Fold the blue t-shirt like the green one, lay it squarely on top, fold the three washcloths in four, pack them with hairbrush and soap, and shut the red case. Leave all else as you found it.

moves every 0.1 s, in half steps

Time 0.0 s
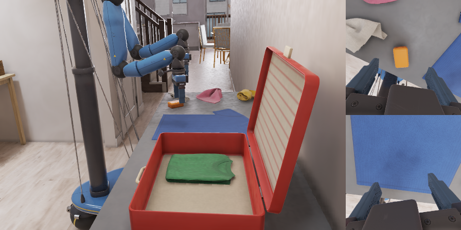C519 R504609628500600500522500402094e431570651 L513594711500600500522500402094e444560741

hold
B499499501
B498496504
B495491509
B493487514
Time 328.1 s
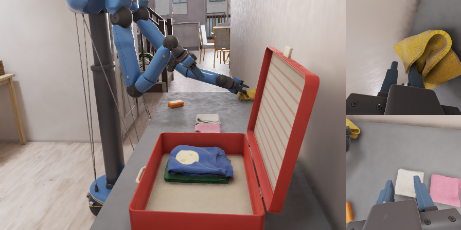C519 R533582635563577515523500403040e448596649 L614626736576538553454589501024e501577737

hold
hold
hold
L498500501500500500476
hold
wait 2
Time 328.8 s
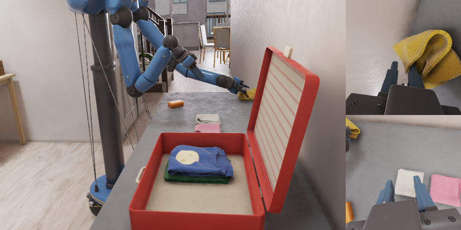C519 R533582635563577515523500403040e448596649 L614626736576538553454589501016e501577737

hold
hold
hold
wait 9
L491494494496500501540
L481488487490498503540
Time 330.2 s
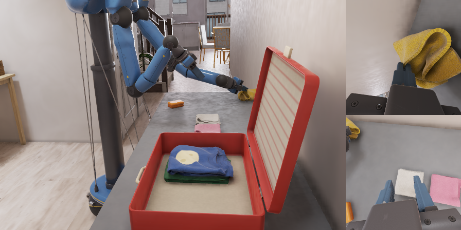C519 R533582635562577515523500403040e448596649 L613626736575539553454589500002e500578737

L473484483485498503540
L467480482482498506538
L469480485481502511500
L474480489480506517500
R500500500 L476482491480508520500
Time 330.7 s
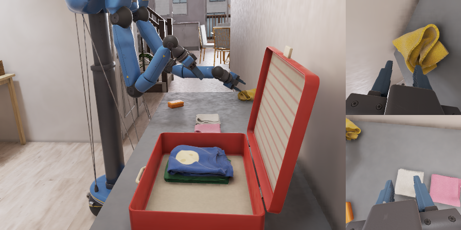C519 R533582635563577515523500403040e448596649 L605621732571555544446583485042e492584741

L477482492481508521500
L480482493483508520500
L481482491483508520500
L482482493481508521500
L485480493481506521500
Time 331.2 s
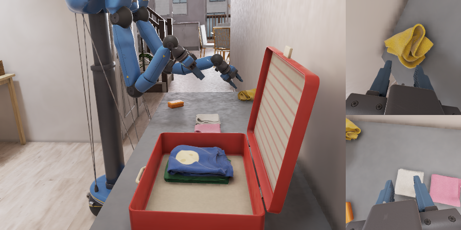C519 R533582635563577515523500403040e448596649 L600616729561575527429566477046e491585744

L491484494486506518500
L495490496491504512500
L497494500495502506500
hold
hold
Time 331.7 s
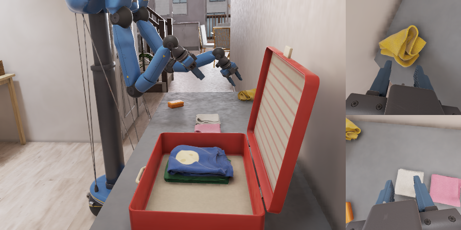C519 R533582635563577515523500403040e448596649 L598613728554582518422557474046e494584745

hold
L512500503500502503495
L525502507499506508500
L536508511495508514500
L541514512495510516500
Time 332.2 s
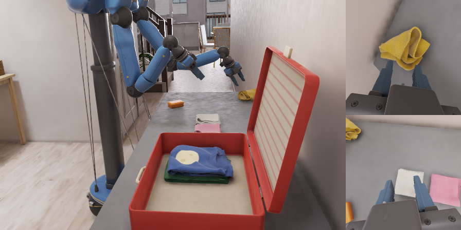C519 R533582635563577515523500403040e448596649 L604615730548586514417550477041e499581745

L541516512496512518500
L536518508494512519500
L528520507494512519500
L523524508496512518500
L518528504498510514500
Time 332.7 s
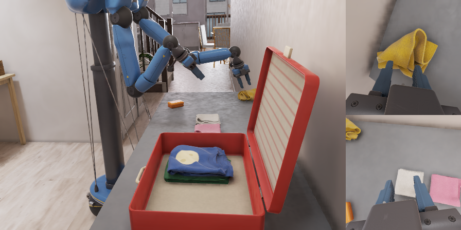C519 R533582635563577515523500403040e448596649 L613621732533594506407534486041e514569746

L514530502497506510500
L511538502498504507500
L510542503500504507500
L506536501499504506500
L500526500498502504500
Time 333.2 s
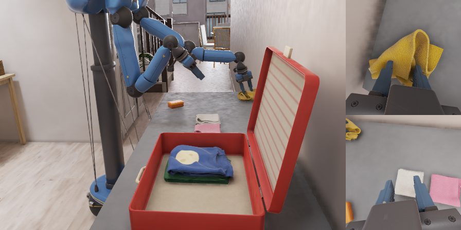C519 R533582635563577515523500403040e448596649 L615631733526596503404527489041e523558746

L498516501
hold
hold
L497498500500500500492
L496496498
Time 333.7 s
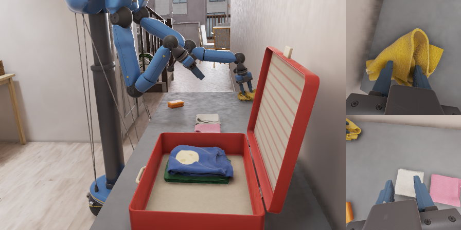C519 R533582635563577515523500403040e448596649 L615632733526597503404526489041e524557746

L496496498
L496496501
L496496501500500500492
hold
L500498500500500500495
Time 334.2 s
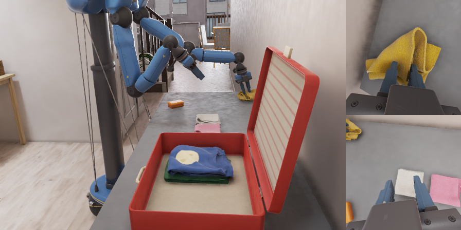C519 R533582635563577515523500403040e448596649 L614632733526597503404526489020e522559746

hold
hold
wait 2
L500496500500500500490
L500494500500500500490
L500494500500500500495
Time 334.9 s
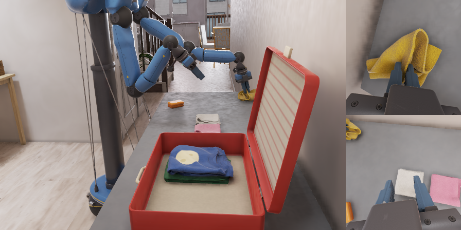C519 R533582635563577515523500403040e448596649 L615631733526597503404526489011e522559746

L500494500500500500495
L500496500500500500495
hold
hold
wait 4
L500482500500500497500
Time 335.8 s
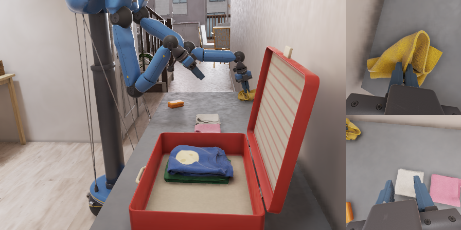C519 R533582635563577515523500403040e448596649 L614630733526597503404526489008e522559746

L500462500502500493500
L497442500502500489500
L492428499501500487500
L489424498501500487500
L488426497503500488500
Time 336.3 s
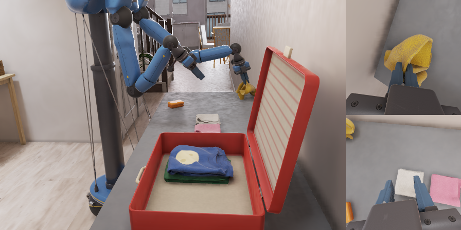C519 R533582635563577515523500403040e448596649 L613614733535593504407536489008e515568747

L488428494502500486500
L487428492501502484500
L483428490503502483500
L478426487501500482500
L474428482501500482500
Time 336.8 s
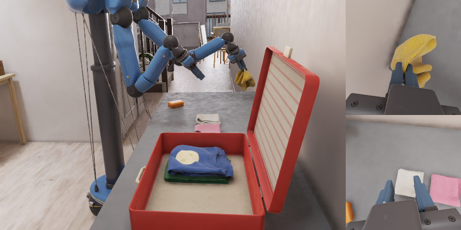C519 R533582635562577515523500403040e448596649 L609593730550587505414550491008e508574746

L472432479503500480500
L468434474503502480500
L465438473501502482500
L464442472503500483500
L461450471502502486500
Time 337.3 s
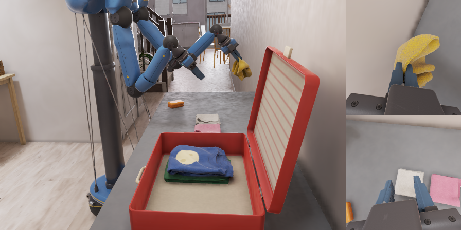C519 R533582635563577515523500403040e448596649 L599576723564576506424564493007e502578742

L460452470501502487500
L456454468501502487500
L453456463502502486500
L450460460502502486500
L448464456501502487500
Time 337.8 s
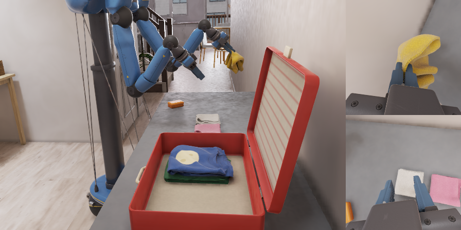C519 R533582635562577515523500403040e448596649 L587563713574567505433574495007e495581736

L447468455501502487500
L456474463500502490500
L467484475501502494500
L483492487500500497500
hold
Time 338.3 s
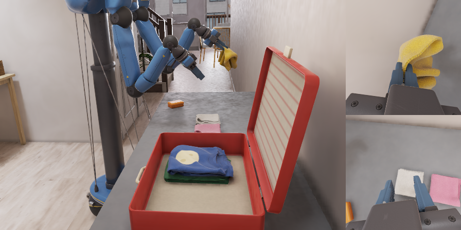C519 R533582635563577515523500403040e448596649 L576557705579562505438579497007e489583732

hold
hold
hold
hold
R498496501 L500496500
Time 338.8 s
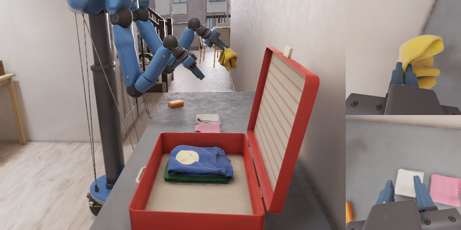C519 R533582635563577515523500403040e448596649 L576557705578562505438579496007e489583732

R500486500e500486500 L500484500e498488501
R500470500e498468501 L500470500e497470502
R500456500e502458499 L498456501e498460501
R498448501e509458496 L498448501e503456498
R498450501e508458497 L498450501e503458498
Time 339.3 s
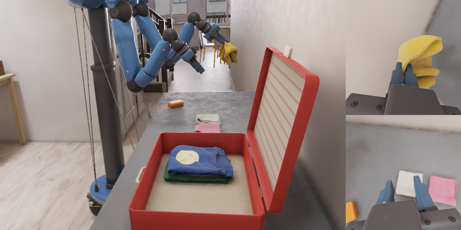C519 R533573635562577515523500403040e449588648 L576548705579562505438579496007e490574731

R500458500e502460499 L500458500e498460501
R500462500e500460500 L500462500e498462501
R500462500e500460500 L500460500e498462501
R500466500e494462502 L500466500500500497500e495464504
R500478500e488468507 L500478500e490474507
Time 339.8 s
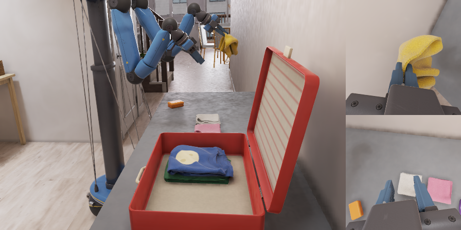C519 R533562635562577515523500403040e449577648 L576537705579561505439579496007e490563731

hold
hold
hold
hold
hold
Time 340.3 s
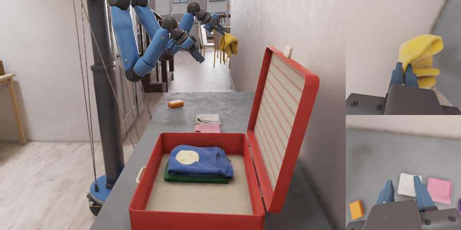C519 R533561635563577515523500403040e448575649 L576536705579561505439579497007e489562732

hold
R497498500
hold
hold
hold
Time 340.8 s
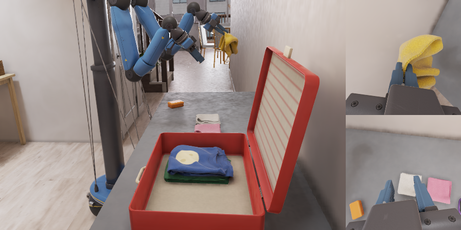C519 R533561635563577515523500403040e448575649 L576536705579561505439579497007e489562732

hold
R504504509502496496500 L497500500500504500500
R510510517506492491500 L494500499500508500500
R516516525508486487500 L493498500500512500500
R518520531511482484500 L493498500500516500500
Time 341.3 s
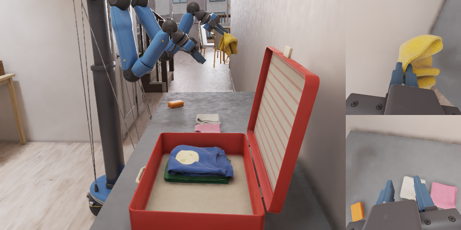C519 R535563638566572521529502404040e444575650 L575536705579561500439579500007e488562733

R521522535513480483500 L493500500500518500500
R521520535511480482500 L493500500500516500500
R521518535511480482500 L493500500500516500500
R518520534511480482500 L492500499500516500500
R518518534511480482500 L490500500500516500500
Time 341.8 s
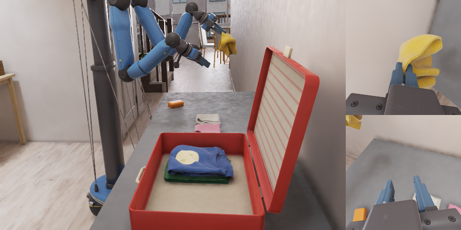C519 R541569648571557542548505412040e438576653 L573536704578562488439579510007e487564737

R518516534510480483500 L490498500499518498500
R518514534510480483500 L492498499500518500500
R516512535513480483500 L493498500502516499500
R518510534513480483500 L493500500502516499500
R517508533511480482500 L492500499500518500500
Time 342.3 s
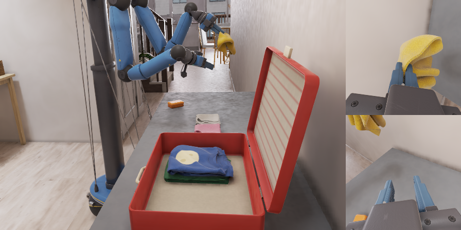C519 R546573658568540561565505424040e437576653 L571536704575561475442579520007e487566741

R515508534511480482500 L490500500500518500500
R515506534511480482500 L490500500500516500500
R515502534513480483500 L491500502500516500500
R512500533513482483500 L492500499500518500500
R514500532517486485500 L492500499500520500500
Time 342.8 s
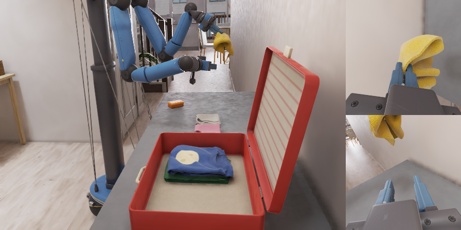C519 R551574667561520577578501438040e442576652 L569536704570561463446579529007e486566744

R515498531521488487500 L490500500500520500500
R515498531522490486500 L490500500500520500500
R514496532524492485500 L490500500500522500500
R514496532525490487500 L490500500500522500500
R513496531523490488500 L490500500500522500500
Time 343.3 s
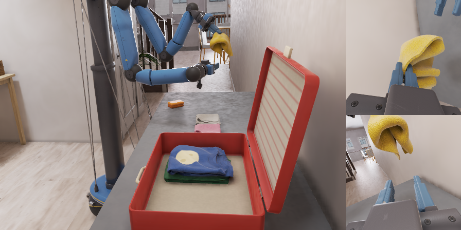C519 R555574676553495584585502447040e447575650 L566536704561561450453579539007e487567748

R513496531522490486500 L490498500500522500500
R513496531522490486500 L490498500500520500500
R511494529523490488500 L490500500500520500500
R511496529523492488500 L490500500500522500500
R511496529524492485500 L490500500500522500500
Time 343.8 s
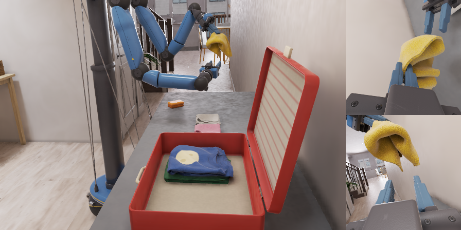C519 R558573685543469585589502455040e457573650 L563536704550561438462579548007e490566751

R511494529522490486500 L489500498500520500500
R509494523517492490500 L490498500500516500500
R506496515512494493500 L493498500500512500500
R502498509
R500498503502500499500
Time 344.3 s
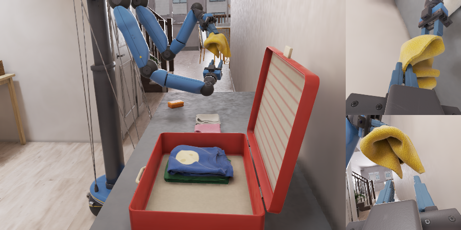C519 R561572690534453582592500461040e466571650 L561536704541561432468579552007e491565753

hold
hold
hold
hold
R499498506501500494500
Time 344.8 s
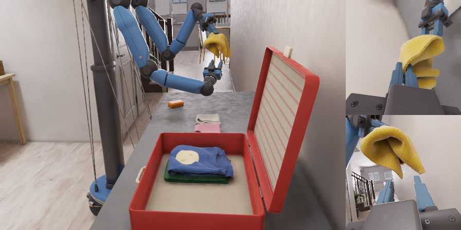C519 R561572690534453581592500461040e466571651 L561536704541561432468579552007e491565753

R499496513502504489500
R501494519502506486500
R501490524503508480500
R502488526503508478500
R502486526503508480500
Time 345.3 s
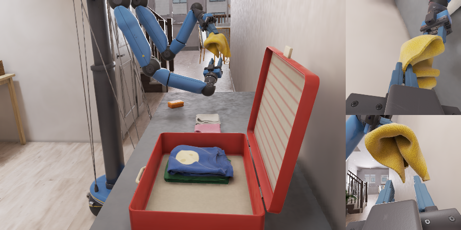C519 R561569696531445578588485455040e470570652 L561536704541561432468579552007e491565753

R502484526503506488500
R503484528501502494500
R507482527500500497500
R508480524
R509482518
